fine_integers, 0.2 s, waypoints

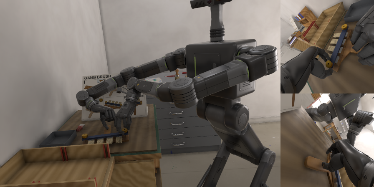R 464 -312 46, 1 47 -88, -72 61 32, 19, tips 14 23 124, 15 71 125, 6 43 74, -10 40 66, -22 39 60. L 443 -186 61, 1 0 -100, -92 -39 -1, 33, tips 15 -23 124, 24 -71 125, 7 -71 125, -10 -40 66, -21 -39 60. Base. Camera 822 660 473, -48 -84 -25, -85 52 -10
46387,-31204,4553,-11290,26389,6536,1915,1403,2307,12444,1505,7133,12539,633,4311,7396,-985,4047,6563,-2165,3882,5951,44329,-18581,6113,-26169,17323,-65,3285,1475,-2290,12398,2352,-7061,12525,652,-7089,12505,-967,-4023,6572,-2133,-3893,5963,0,0,0

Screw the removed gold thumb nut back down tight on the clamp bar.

46362,-31189,3942,-11255,26503,6568,3364,1764,880,12521,1499,7136,12535,628,4326,7423,-987,4052,6568,-2143,3875,5951,44385,-18500,6064,-26150,17326,15,3290,1487,-2276,12401,2353,-7044,12525,603,-7136,12445,-970,-4032,6551,-2118,-3881,5972,-3,-1,-1
